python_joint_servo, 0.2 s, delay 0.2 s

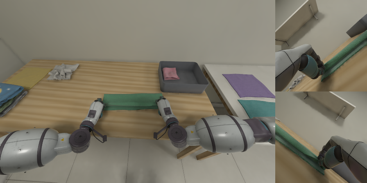R joints 88 55 -114 129 -42 -79 107, 606 -141 820, 71 3 -70, 69 14 71, 0, tips 20 49 153, 30 65 154, 5 66 156. L joints 69 67 -93 132 -46 -70 101, 588 227 823, 71 4 -71, -71 13 -70, 0, tips 19 -47 153, 30 -58 153, 6 -66 155. Torso joints 442. Base. Head 0 49. Camera 212 0 1395, 66 0 -75, 0 -100 0
right.servo_j([1.540, 0.958, -1.987, 2.256, -0.730, -1.373, 1.862])
right.gripper.move(0.000)
right.move_thumb(0.020, 0.049, 0.153)
right.move_index(0.030, 0.065, 0.154)
right.move_middle(0.005, 0.066, 0.156)
left.servo_j([1.201, 1.168, -1.622, 2.296, -0.801, -1.217, 1.765])
left.gripper.move(0.000)
left.move_thumb(0.019, -0.047, 0.153)
left.move_index(0.030, -0.058, 0.153)
left.move_middle(0.006, -0.066, 0.155)
torso.move(0.442)
base.move(0.000, 0.000, 0.000)
head.move(-0.001, 0.851)

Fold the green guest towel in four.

right.servo_j([1.539, 0.961, -1.987, 2.257, -0.733, -1.374, 1.862])
right.gripper.move(0.033)
right.move_thumb(0.021, 0.032, 0.154)
right.move_index(0.030, 0.085, 0.155)
right.move_middle(0.006, 0.084, 0.154)
left.servo_j([1.201, 1.169, -1.622, 2.297, -0.800, -1.218, 1.765])
left.gripper.move(0.032)
left.move_thumb(0.021, -0.033, 0.153)
left.move_index(0.030, -0.084, 0.155)
left.move_middle(0.006, -0.084, 0.155)
